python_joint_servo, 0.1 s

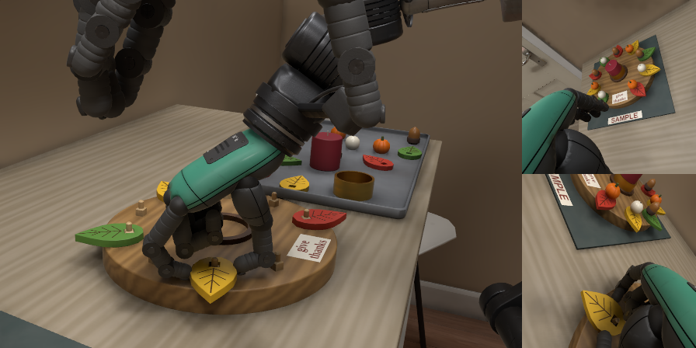R joints 82 19 -92 102 41 -73 74, 475 82 25, -4 2 -100, 96 29 -4, 23, tips 16 21 107, 17 73 108, 6 45 62, -10 43 56, -22 42 51. L joints 58 78 -29 132 71 -87 47, 440 269 232, 0 0 -100, -100 0 0, 96, tips 15 12 123, 21 -106 124, 4 -106 125, -13 -107 122, -28 -104 102. Torso joints 233. Base. Camera 416 530 282, 4 -95 -32, -100 -7 6
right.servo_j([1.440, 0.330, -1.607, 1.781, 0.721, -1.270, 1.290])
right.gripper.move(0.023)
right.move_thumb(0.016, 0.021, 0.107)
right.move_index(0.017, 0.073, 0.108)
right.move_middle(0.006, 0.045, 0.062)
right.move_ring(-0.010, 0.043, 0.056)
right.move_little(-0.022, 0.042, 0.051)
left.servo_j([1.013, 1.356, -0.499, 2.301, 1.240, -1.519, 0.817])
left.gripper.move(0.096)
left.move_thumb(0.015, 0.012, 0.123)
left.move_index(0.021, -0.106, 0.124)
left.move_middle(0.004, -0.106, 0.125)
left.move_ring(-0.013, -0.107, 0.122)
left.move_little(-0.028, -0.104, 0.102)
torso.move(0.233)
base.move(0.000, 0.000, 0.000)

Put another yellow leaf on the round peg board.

right.servo_j([1.434, 0.329, -1.611, 1.776, 0.714, -1.265, 1.290])
right.gripper.move(0.020)
right.move_thumb(0.016, 0.022, 0.107)
right.move_index(0.017, 0.072, 0.108)
right.move_ring(-0.010, 0.043, 0.055)
right.move_little(-0.021, 0.041, 0.051)
